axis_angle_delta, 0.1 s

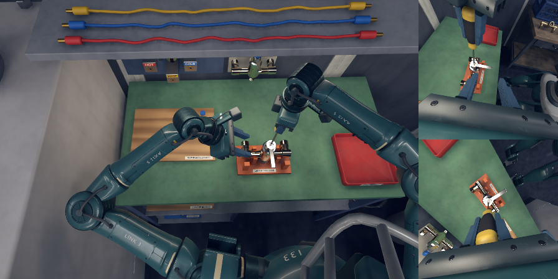R 472 94 312, -1 -1 -100, -99 17 0, 29. L 390 189 305, 15 -72 -68, -98 -21 0, 46. Base. Camera 88 240 994, 40 7 -91, 19 -98 1

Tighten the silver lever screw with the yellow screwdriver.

right position: 0.0 -0.1 0.1; rotation: 0.00 0.00 1.00 26.7; gripper: 0.0
left position: 0.0 0.0 0.0; rotation: -0.41 -0.86 0.30 0.1
base: 0.0 0.0 0.0
